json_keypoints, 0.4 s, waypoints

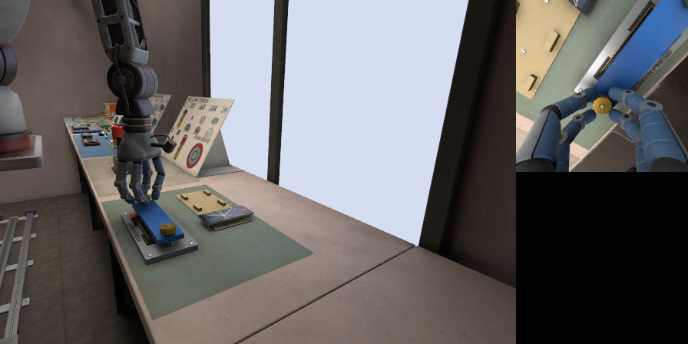R 530 -251 54, 0 0 -100, -79 -61 0, 19, tips 18 -17 147, 18 18 147, -18 18 147, -18 -17 147. Base. Camera 375 -896 290, 58 77 -27, 81 -59 3
{"arm": {"points": [530.2, -250.9, 174.0, 545.5, -239.2, 54.0, 514.8, -262.9, 54.1], "thumb": [18.2, -17.1, 146.8], "index": [18.4, 17.6, 147.0], "middle": [-18.4, 17.6, 146.6], "ring": [-18.4, -17.4, 146.7]}, "base": [0.0, 0.0, 0.000]}

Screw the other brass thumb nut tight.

{"arm": {"points": [529.2, -251.0, 173.9, 527.7, -232.2, 53.8, 530.8, -270.2, 53.9], "thumb": [18.0, -16.8, 146.8], "index": [18.4, 16.9, 146.8], "middle": [-18.4, 16.9, 146.4], "ring": [-18.4, -16.7, 146.5]}, "base": [0.0, -0.1, 0.000]}
